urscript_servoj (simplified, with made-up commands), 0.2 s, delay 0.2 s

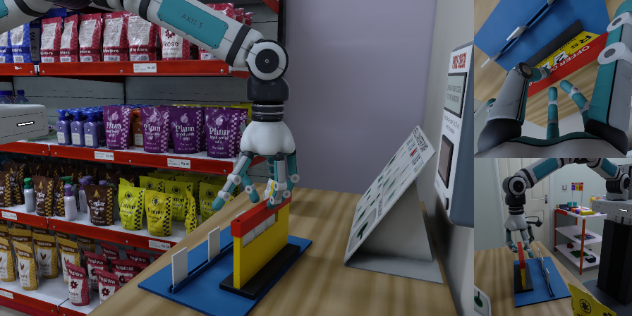R joints -3 60 58 0 62 22, 762 43 155, 0 0 -100, 95 -33 0, 27, tips 0 -22 147, 111 -36 131, 13 17 146, -13 17 146, -112 -36 130. Torso joints 727. Base. Camera 844 -617 380, -20 96 -22, 98 21 0
servoj([-0.0588, 1.0422, 1.0080, 0.0056, 1.0899, 0.3894])
rq_move(211)
set_thumb([0.000, -0.022, 0.147])
set_index([0.111, -0.036, 0.131])
set_middle([0.013, 0.017, 0.146])
set_ring([-0.013, 0.017, 0.146])
set_little([-0.112, -0.036, 0.130])
set_torso([0.727])
set_base([0.000, 0.000, 0.0000])

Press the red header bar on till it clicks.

servoj([-0.0594, 1.0634, 1.0065, 0.0057, 1.0694, 0.3899])
rq_move(226)
set_thumb([0.000, -0.017, 0.147])
set_index([0.113, -0.037, 0.129])
set_middle([0.010, 0.014, 0.146])
set_ring([-0.010, 0.014, 0.146])
set_little([-0.113, -0.037, 0.129])
